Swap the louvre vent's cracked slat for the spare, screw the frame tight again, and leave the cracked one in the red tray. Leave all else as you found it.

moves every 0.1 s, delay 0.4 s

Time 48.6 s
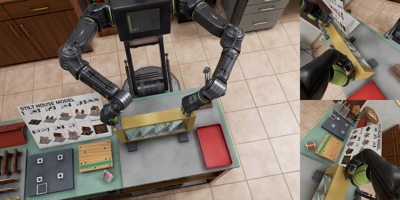C564 R442764353517598499402517509012t515533625i521560625m504560625r487561622l472563609e407702405 L532764370517599498598483489013t515467624i521439625m504440625r487439622l472437609e575720432

R502498501499449499500 L499499499499448500500
R502499500500451499500 L500499498499449500500m500502500
R503500501500451499500 L501499498500450501500
R504499502500451499500i500496499e475507511 L501499499500450501500m500503499
R503499503500450499500e477507511 L502499500500450500500e492486494
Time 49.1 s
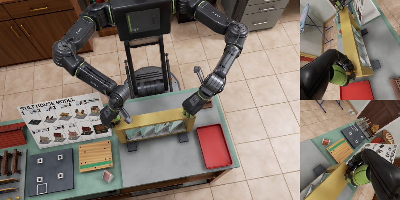C564 R443765353513598511423517439013t515533625i521563626m504560625r487561622l472563609e393699410 L532765370515598511579482559014t515467624i521439625m504438626r487439622l472437609e586718441

R502499503499449499500i500496499 L502499501500449500500t501499500m499503499
R502499504499449499500i500495499 L502499501500448500500
R502499504500451499500 L502499502500450500500e480492484
R501498504500453499500i501495499 L502499502500451500500
R501498505500453499500 L502499502500452500500m501504499
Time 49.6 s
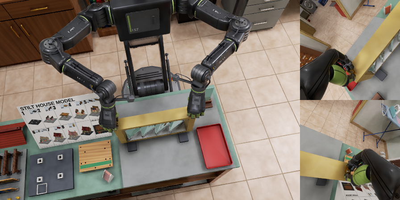C564 R443765353499598518504518402013t515533625i521562626m504560625r487561622l472563609e380704415 L532765369500598518498482598013t515467624i521439625m504438626r487439622l472437609e584712440

R501498505500452500500e507523492 L502500503500452500500e474498483
R500498505500451500500e513526489 L501499504500451500500
R499499504500449499500 L501499504500448500500e470495484
R498499504500446499500i499497499 L500499504500446501500e467486485
R498499503500444499500i499497499 L500499503500444501500e464478488
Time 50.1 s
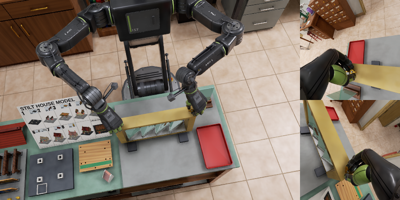C564 R443765353485598509580517443012t515533625i522560626m504560625r487561622l472563609e378713415 L532765368486598511420482557012t515467624i521439625m504439626r487439622l472437609e573709432

R498497502500461500500 L499496503500461500500e472481493
R500489501500506501500 L498487500499506500500e494483502
R500485501500543501500 L498484500500543500500m499503498e514484511
R500487501499555501500 L499487501500555500500e522488514
R501492500499555501500i500501500 L499492501500554500500m500499500e526497514
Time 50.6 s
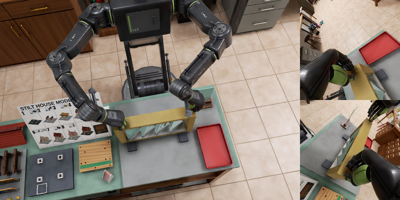C564 R443765354484599494593517534012t515533625i521560625m504560625r487561622l472563609e390718408 L533765368484599495408483465012t515467624i521439625m504440626r487439622l472437609e558701426

R502496499500552500500i500503501e485494510 L500497500500551500500
R503498498500550500500 L501499499500550500500m500498501
R502499498500550500500 L500499499499549500500
R501499499499550501500 L499499501499549500500
R500499500500550501500 L499499502500550500500e522508514
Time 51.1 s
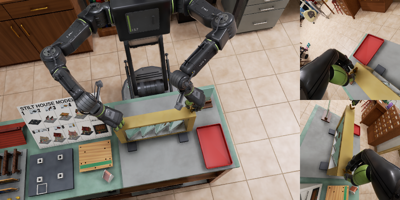C564 R443760354483598507590518459011t515533625i521558625m504560625r487561622l472563609e378713415 L532760369484598508410482540011t515467625i521439625m504441624r487439622l472437609e569696433

R500498500500551500500 L499499502500551500500
R499499500500553500500e520488490 L499499502500552500500
R499500499500552501500 L500500502500551500500
R498499500500550501500 L500499502500550500500
R498498501500550501500e530492487 L500499503500549500500
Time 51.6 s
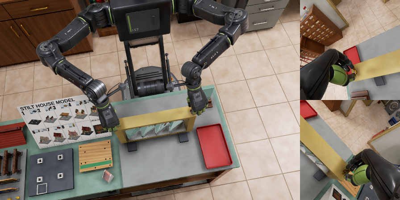C564 R443760353496598517520518404012t515533625i521560626m504560625r487561622l472563609e379707415 L532760369497598518479482596012t515467625i521439625m504440625r487439622l472437609e582700441

R498499501501550501500e532491488 L499499503500549500500e497528492
R497499502501550501500 L499500503500550500500e489535484
R497501503501553501500 L501503504500553500500
R498505503501553501500e533501490 L500505504500554500500
R499511503500546501500e530500492 L500511503500551500500
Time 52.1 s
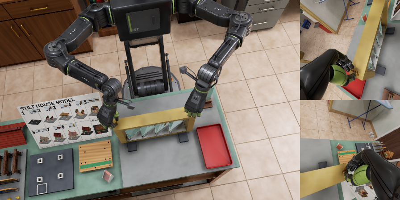C564 R443760352512598512432517428012t515533625i521560626m504560625r487561622l472563609e393702409 L532760369513598513566482572012t515467625i521439625m504440625r487439622l472437609e585711441

R499513503500528501500e520499496 L500514503500534500500
R501509502500491500500e502496501 L500508502500494500500
R502501500499459499500e484492506 L501501500499459499500
R502498502500447499500 L501498500499447499500
R502498502500448499500 L499497501499447500500
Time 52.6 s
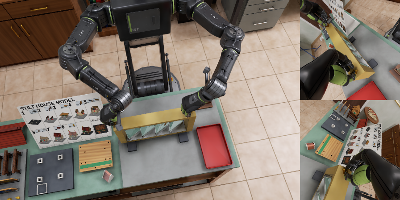C564 R442764352517599499402517509012t515533625i521560626m504560625r487561622l472563609e407702405 L532764369517599498598483489012t515467625i521439625m504440625r487439622l472437609e575720432

R502499500500450499500 L499498499499448501500
R502499500500450499500 L500499498499449501500e508487508
R503499501499450499500i500497499 L501499498500449501500m501503499
R504499502499451499500 L502499499500450501500t500499500m501503499
R503500503500451499500i501497499 L502499501500450500500m501504499
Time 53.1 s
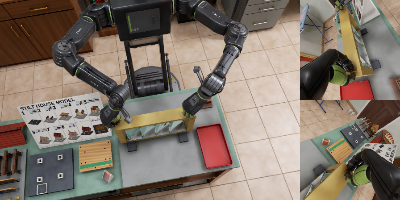C564 R443765353513598511423518439013t515533625i521562626m504560625r487561622l472563609e394700409 L532765370515598510579482558014t515467625i521439625m503437626r487439622l472437609e586718441

R503499504500449499500i501497499e480510510 L501499501500449500500m500504499e487489489
R502499504500449499500e485509508 L501499501500448500500
R501498504500451499500i500497499 L502499502500449500500
R501498504500452499500 L502499502500451500500m500505498
R501498504499452499500i500496499 L501499503500452500500e474492482
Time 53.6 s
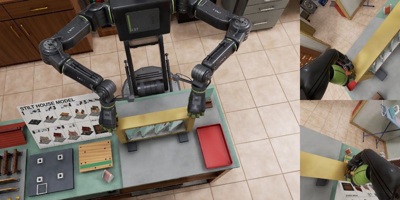C564 R443765353499598518504518402013t515533625i521561626m504560625r487561622l472563609e380704415 L532765369500598518498482598013t515467625i521439625m505438626r487439622l472437609e584712440

R500498504499453499500e506523492 L501500503501452500500
R499498504500452500500e514529487 L501499503501451500500
R498499504500448500500i499496499e521522485 L500499504501448501500e470498483
R498499503500445499500e528511483 L500499504500446501500m499504498e468488486
R498499503499444499500 L499499505500444500500e464480488
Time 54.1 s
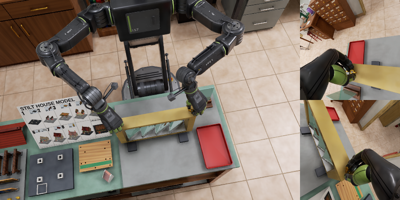C564 R444765353486599510580517443012t515533625i522561626m504561625r487561622l472563609e377712415 L532765368486599510420483557013t515467625i521439625m504439626r487439622l472437609e573708432

R499496503499462500500 L498495504500461500500e470478493
R499489501500506501500 L498487501500506501500m500503499e492478503
R499485501500543501500i500496499 L498484500500543501500e512481511
R500487501500555501500i500497499 L498487501500554500500
R502492500500555501500i500499500 L499492501500554499500m500498501
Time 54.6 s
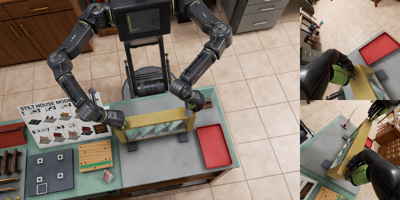C564 R443765354484599494593517534012t515533625i521561625m504561625r487561622l472563609e390719408 L533765368484599494408483465012t515467625i521439625m503440625r487439622l472437609e557701426

R503497498499552500500i500502501 L500497499500552500500
R503499498499550500500i500503501e490487508 L501500499500550500500m500497501
R502499499500550500500 L500500500500549500500
R500498500500550500500 L499498501499549500500
R500498500500542500500 L499499502499541500500
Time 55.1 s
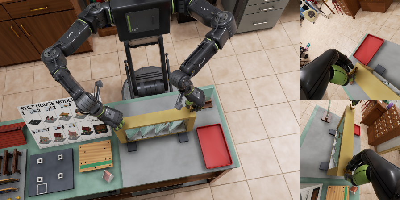C564 R443760354483598507589518459010t515533625i521557625m504561625r487561622l472563609e378714415 L532760369485599508410483540011t515467625i521439625m504442624r487439622l472437609e569695433

R501498500499522500500 L500499502500522500500
hold
R499500501500501500500
hold
hold
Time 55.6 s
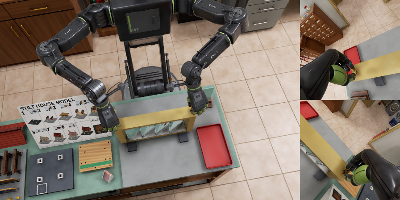C564 R444760353495599516530517406012t515533625i521560626m504561625r487561622l472563609e378709416 L532760369495598517469483594012t515466625i521439625m504440625r487439622l472437609e580699440

R500499501501522501500 L500499502500522500500e508505505
R499499500501545501500 L499499502500545500500
R500498499500552501500e523489488 L501500502500551500500e513515507
R499498500500550501500 L501499502499550500500
R498498500500549501500 L499499502499550500500
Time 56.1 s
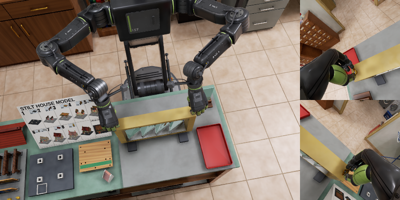C564 R443760353496598517524517404012t515533625i521560626m504561625r487561622l472563609e379708415 L531760368496598517475482595012t515466625i521439625m504440625r487439622l472437609e581699441

R497499501500550501500e530496487 L499500503500549500500e498527492
R497499502500550501500 L499499503500550500500e492537486
R498500502500552501500 L500501504500552500500
R499503503501554501500e535497490 L501504504500554500500
R499509503501548501500e533493493 L500509503500552500500
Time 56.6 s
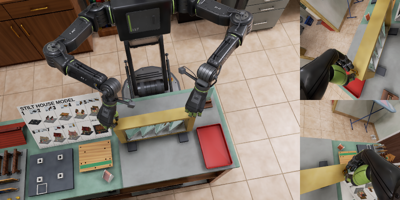C564 R443760352512598514437518425012t515533625i521560626m504561625r487561622l472563609e391704409 L532760369512598513563482576012t515466625i521439625m504440625r487439622l472437609e585710442

R498513503500537501500e526497494 L500514503500543500500
R500510502500502500500e509494499 L500510502499506499500
R502503500500465500500e490491505 L500503500499466499500
R502498501499449500500 L501499501500449500500
R502498502500448499500 L500498501500447501500
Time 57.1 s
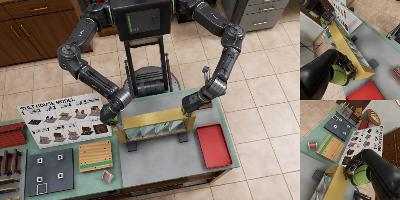C564 R443763352517598500402517506012t515533625i521560626m504561625r487561622l472563609e406702405 L532763369517599499598483492012t515466625i521439625m504440625r487439622l472437609e575720432

R502499501500449499500 L499498499499448500500
R502500500500450499500 L500499498499449500500m501501500
R503500501500450499500e472504511 L501499498500450500500m501502500
R504499502500451499500i501496499 L501499499500450501500
R503499503500451499500 L501499500499450501500m500503499e494485496
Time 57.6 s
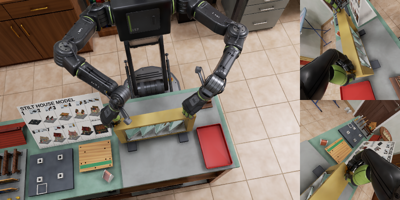C564 R443765353514598511419517444013t515533625i521563626m504561625r487561622l472563609e395699409 L532765370515598510582482554013t515466625i521439625m503438626r487439622l472437609e585718441

R502499504500450499500i501495498e478510510 L502499501500449500500t500499499
R502498504500449499500e483509508 L502499501500448500500
R502498504500450499500 L501499501500449500500m499503499
R501499504500452499500 L502499502500451500500m499504499
R501498504500452499500i499496499 L502499503500452501500
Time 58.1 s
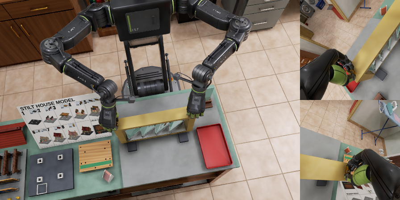C564 R443765353499598518498518402013t515533625i521562626m504561625r487561622l472563609e381703415 L532765369501598517504483598013t515467625i521439625m505438626r487439622l472437609e585711441

R501498504500453499500i499496499 L502499503500452501500e474498482
R500498504500452499500e510528490 L501499503500451500500
R499498504500449499500i500496499 L500499504501449500500e470498483
R497500504500447499500 L500499504501447501500m501503498e469492485
R498499503499445499500i500496499 L500499504500445501500e465481487
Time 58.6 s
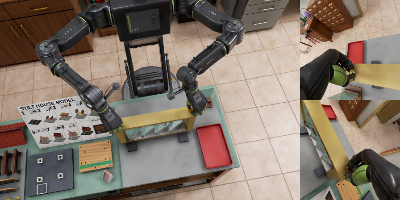C564 R443765353486598511577518439012t515533625i521561625m504561625r487561622l472563609e378710415 L532765368486598511423482561012t515466624i521439625m503439626r487439622l472437609e574709432

R498498503500451499500 L500497503500451500500e466478491
R499491502500491500500 L499490501500491500500m500503499
R500485501500535501500 L498484500500535500500e509483509
R500486501500554502500 L498486501500553500500e520484514
R501490501499556501500i500499500 L499490501499555500500m500501500e525493514
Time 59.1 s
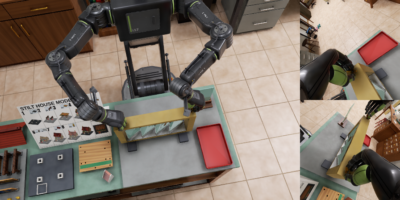C564 R443765354484599494594517529012t515533625i521560625m504561625r487561622l472563609e390718408 L533765369483598495406483470012t515466624i521439625m504440625r487439622l472437609e558701426

R502495499499553500500i500503501 L500496500500553500500m500498501
R503499498500550500500 L501498499500550500500m500497501
R503500498500549501500 L500499499500549500500
R501499498500550501500i500501500 L499500500499549500500
R500498500500550500500 L499499502499549500500e523508515
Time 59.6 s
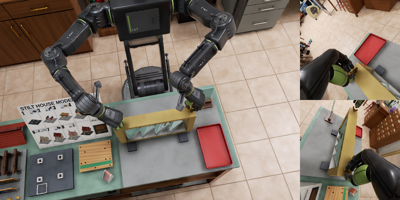C564 R442760354483598506592518464010t515533625i521557624m504561625r487561622l472563609e378713415 L532760369484598507408482535010t515466624i521439625m504442624r487439622l472437609e568695433

R500498500499551500500 L499499503500551500500
R499498500500553501500e519486491 L499499502500552500500
R499499499500552501500 L500500502500551500500
R498499499500551501500 L500499502499550500500
R498500500500550501500 L500499502500549500500
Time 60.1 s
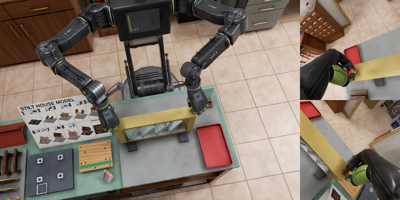C564 R444760353495598517526518405012t515533625i521560625m504561625r487561622l472563609e379707415 L532760369496598517474482595012t515466624i521439625m504440625r487439622l472437609e581700441

R498500502501549501500e531492488 L499499502500549500500e498525492
R497499502501550501500 L498500503500550500500e492537487
R497499502500554501500 L500502504500553500500e484537482
R498504503501556501500e535502489 L501505505500556500500
R499510504501549500500e530502491 L501510504500553500500
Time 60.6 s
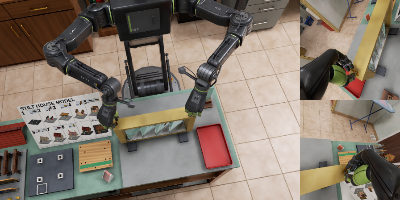C564 R443760352511599513437517425012t515533625i521560625m504561625r487561622l472563609e392702409 L532759369512598514562482576012t515466624i521439625m504440625r487439622l472437609e585710441

R499514503500535500500e522500495 L500513503500541500500
R500511502500499500500e506496500 L500510502500504499500
R502502500500463500500e488493505 L500502500500467499500
R502498502500447499500 L501498501499450500500
R502498502500445499500 L500498501499447500500
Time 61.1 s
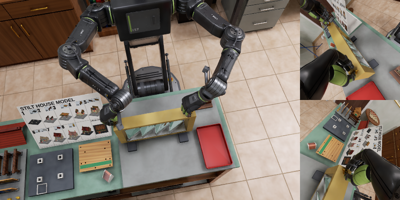C564 R443763352518598499402518507012t515533625i521560625m504561625r487561622l472563609e407702405 L532763370517599498598483491012t515466624i521439625m504440625r487439622l472437609e575721432

R502499501499446499500 L499499499500447500500
R503499500499446499500 L500499498500448500500
R503499501500447499500e472503512 L501499498499449500500
R503499502500447499500i500497500 L501499499499449501500m499503499
R503499503500447499500 L502499500499449501500
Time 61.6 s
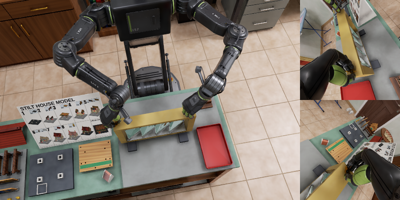C564 R443765353513598511422517440013t515533625i521562626m504561625r487561622l472563609e394700409 L532765370515598510582482554013t515466624i521439625m504437626r487439622l472437609e585720440

R503499504500447499500i500496499 L502499500500449500500m499503499e489490490
R502499504500448499500i500496499 L502499501500450500500
R502499504500450499500 L502499501500451500500m500504499
R501499504500451499500i500496499 L502499502500452501500e478492483
R501499505500452499500 L502499503500453501500e476489483
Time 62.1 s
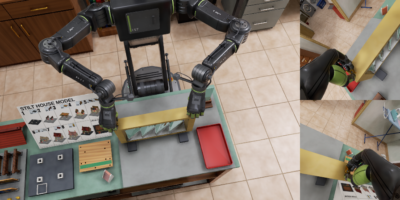C564 R443765353498598518509518402013t515533625i521562626m504561625r487561622l472563609e379704415 L532765369501598517503483598013t515467624i521439625m504438625r487439622l472437609e585715440

R500498505500451499500e508525492 L502499503500453500500m501504499
R500497503499449499500i500501500e515526488 L501498502500452500500m501500500
R499499502500451499500 L500498501501454500500m500498501e471491484
R500492501500469500500i500502500 L500492500500471500500e480483491
R500487500499492499500 L501486502499488499500e490484497
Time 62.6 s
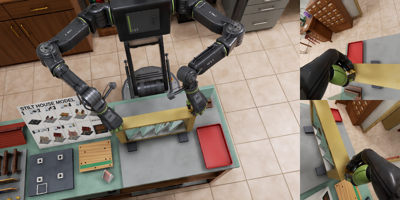C564 R443765354485598509584518449011t515533625i521558625m504561625r487561622l472563609e378714415 L532765369487598511424483562011t515467624i521439625m503442625r487439622l472437609e574712432

R498486497498518492500 L501486509499492492500e486481497
R496488493497537485500 L499488513499490484500e475477494
R493494492495543483500 L497492512499488482500e468479492
R493498493493543485500 L498497509500486483500e466484492
R496499497494530490500 L501499505500490489500e474492493
